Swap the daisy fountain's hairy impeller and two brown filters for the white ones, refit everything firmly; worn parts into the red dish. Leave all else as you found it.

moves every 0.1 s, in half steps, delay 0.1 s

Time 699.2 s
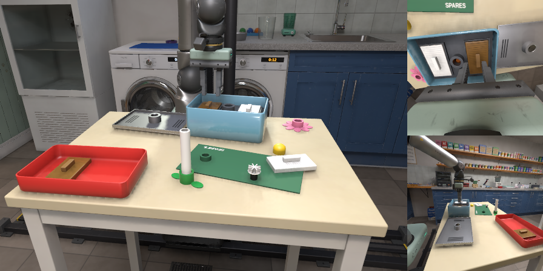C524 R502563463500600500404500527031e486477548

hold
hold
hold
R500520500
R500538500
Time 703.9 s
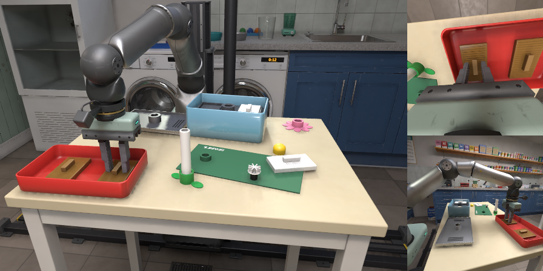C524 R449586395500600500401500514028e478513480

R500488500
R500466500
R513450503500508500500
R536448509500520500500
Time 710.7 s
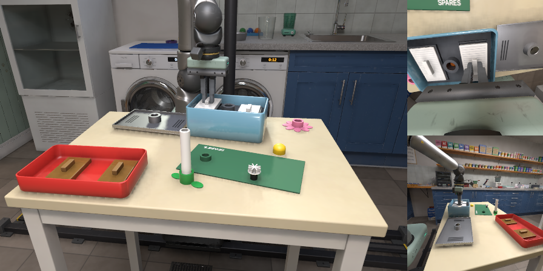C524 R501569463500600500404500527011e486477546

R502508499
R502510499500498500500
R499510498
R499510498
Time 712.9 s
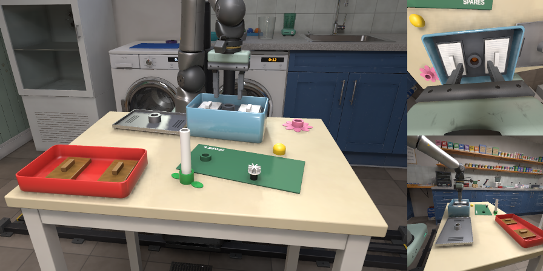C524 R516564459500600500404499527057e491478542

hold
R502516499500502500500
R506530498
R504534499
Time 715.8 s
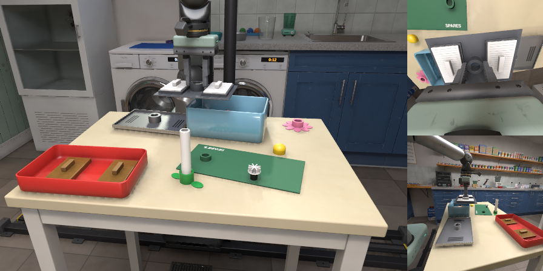C524 R490553453500600500404500527037e487478543

R401512477e510504468
R401510477
R404512476
R398512476
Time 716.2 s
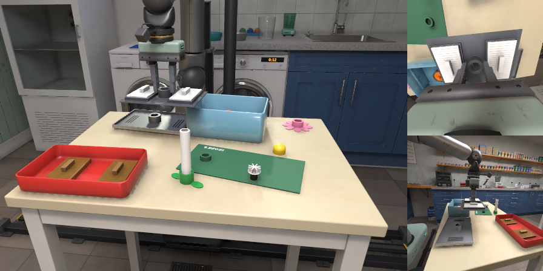C524 R468556448500600500404500527037e489479535

R401512477
R402518477
R409530477
R421552482
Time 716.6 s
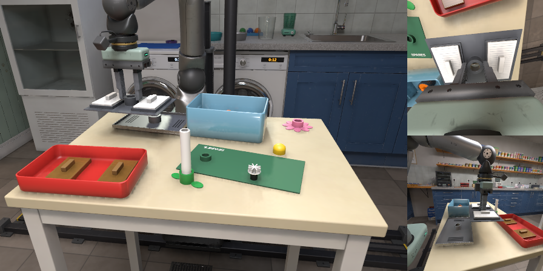C524 R446560443500600500404500527037e488482523

R436570486
R460584490
R480590495
R494572500e502518470
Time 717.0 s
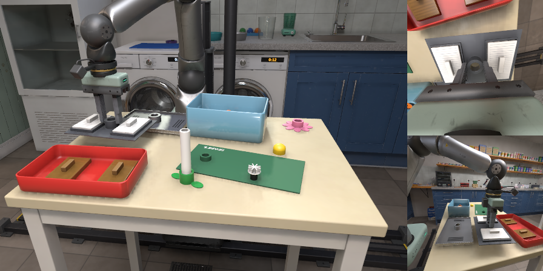C524 R434577440500600501404500527037e485488510

R500548500e505512480
R502520499
hold
R502500501
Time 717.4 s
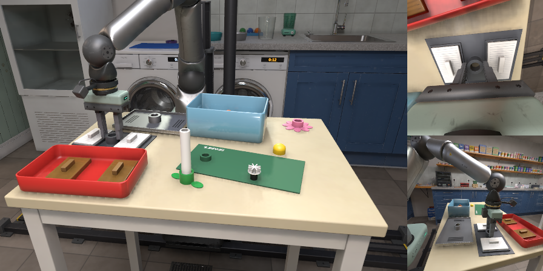C524 R434586440500600500404500527037e485491505

hold
R500500500500500500517
hold
R500500500
hold
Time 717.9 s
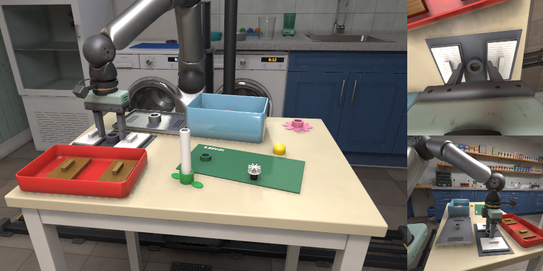C524 R434586440500600500404499527054e485491505

R500496500
R500476500500502500500
R504454501500506500500
R522436506500516500500
R544428511500528500523
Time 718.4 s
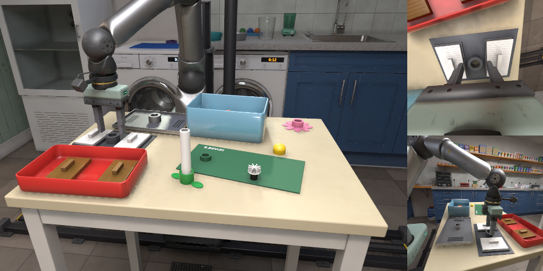C524 R434581440500600500404500529054e485489507

R569440516500534500500
R586460520500534500500
R597474521500534500500
R598482523500536500500
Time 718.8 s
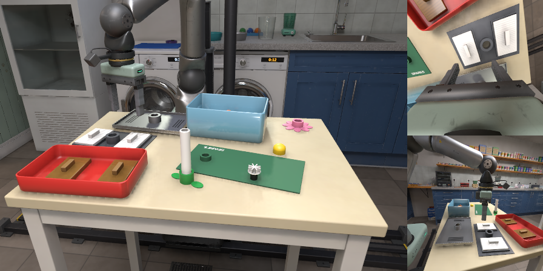C524 R448568444499600500414500551077e490483520

R599484523502536499500
R599484523501534498500
R599486521499534498500
R597484521500536500500
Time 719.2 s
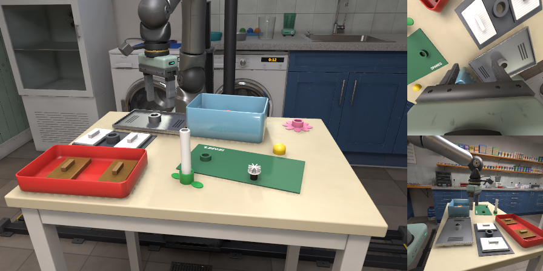C524 R470564449500600500431500572077e491479533

R598484523502536499500
R599486523500536500500
R599488523500536500500
R598492523499534498500
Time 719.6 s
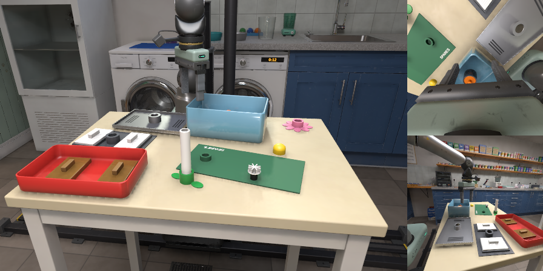C524 R492560453499600500453500588077e490478541

R593506520499534498500
R584524519502532499500
R557540511502526499500
R527544507499520498500
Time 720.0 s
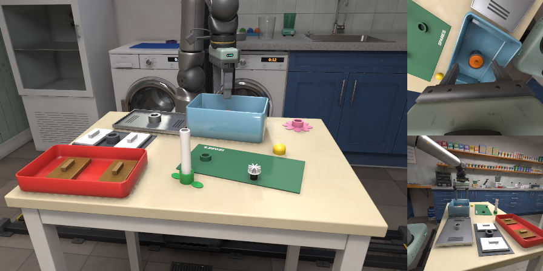C524 R513562458499600500477500597077e491478542

R509528502499512498500
hold
R498500501500500500500
hold
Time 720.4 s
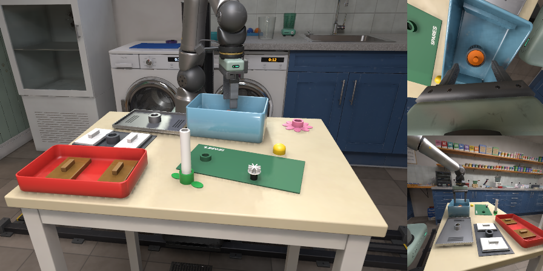C524 R516568459500600500486500599077e494478541

R500504500
R498526501
R494548502e520504490
R494556502
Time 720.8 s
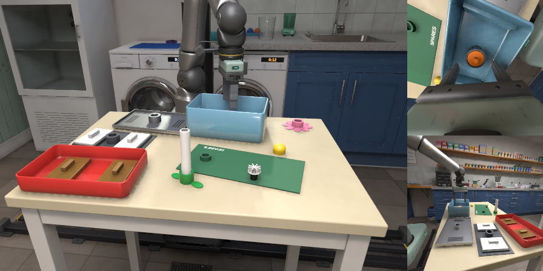C524 R516570459500600500486500599077e494478540

R498550501
R498530501
hold
hold
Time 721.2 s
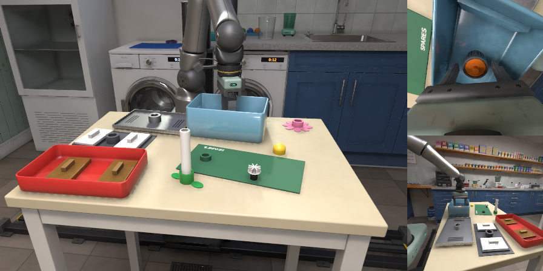C524 R515581459500600500486500599077e499479537

R500500500500500500460
R500500500500500500460
R500500500500500500460
R500500500500500500490
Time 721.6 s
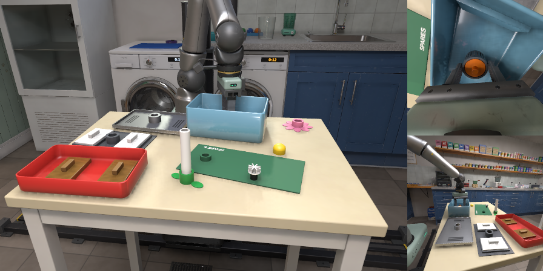C524 R515581459500600500486500599057e499479537

R500500500500500500490
R500500500500500500490
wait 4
R500474500
R500446500
R500420500
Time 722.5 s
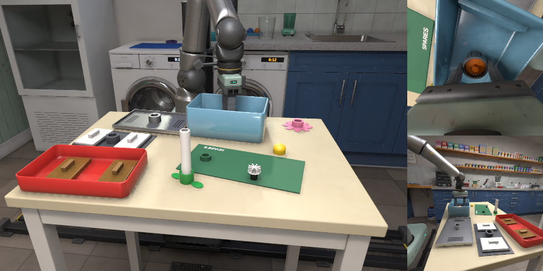C524 R515577459500600500486500599057e498479538

R499404496500504500500
R485400490500512500500
R467412478500520500500
R445442457500524500500
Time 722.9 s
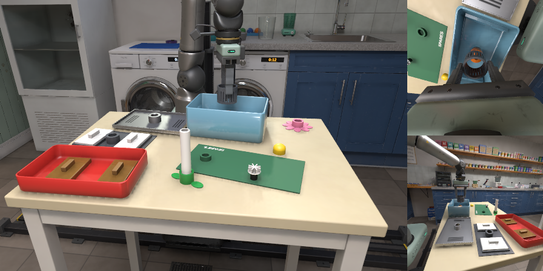C524 R513556458500600500492500600057e491478543

R426474443501526502500
R416498436501526502500
R414510436500526500500
R417524438500526500500e536520434
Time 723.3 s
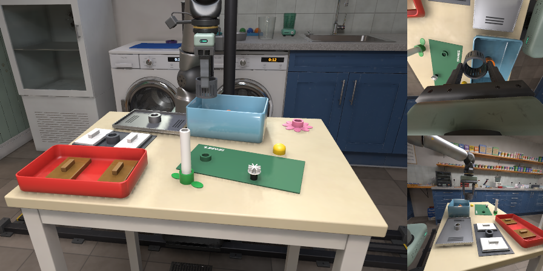C524 R497551445500600500512500599057e495479536

R422538441500526500500e532526429
R437560451498526501500e525528433
R450582462498526501500
R469594477498526501500
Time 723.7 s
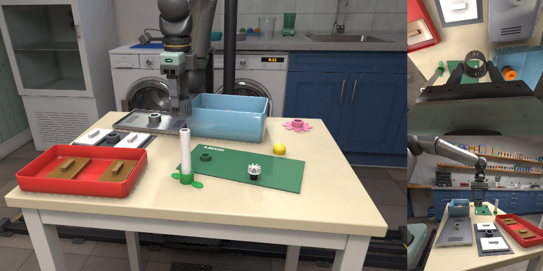C524 R481562433500600500532500595057e502485521

R482596486500524500500
R495576495500516500500
R499552498
R501524502498502501500
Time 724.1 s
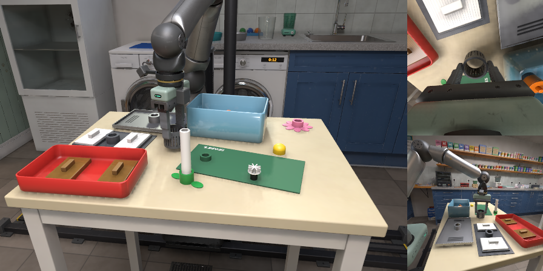C524 R477580431500600500546500589057e505490511

hold
hold
hold
R500500500500500500517
hold
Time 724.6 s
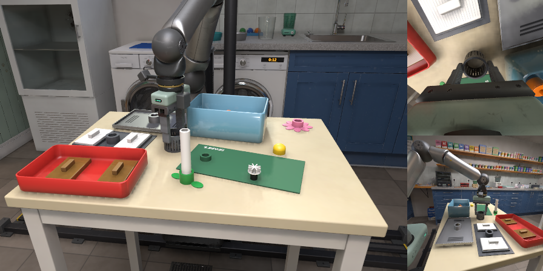C524 R477582431500600500546500589057e506490510

hold
hold
R502488499
R502466499
